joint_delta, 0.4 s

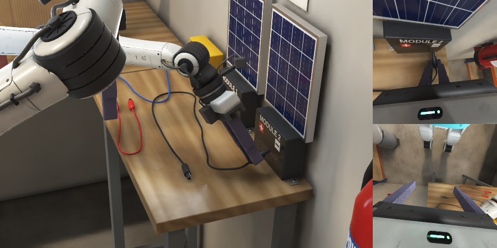R joints 120 12 -88 92 -60 98 -98, 373 3 285, 0 0 -100, 0 100 0, 128. L joints 73 19 -71 62 -113 59 50, 699 59 54, 46 -34 -82, 5 -91 40, 15. Torso joints 363. Camera 260 -918 767, 24 83 -51, 96 -27 1

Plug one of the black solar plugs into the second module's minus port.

L500500500500500500500485
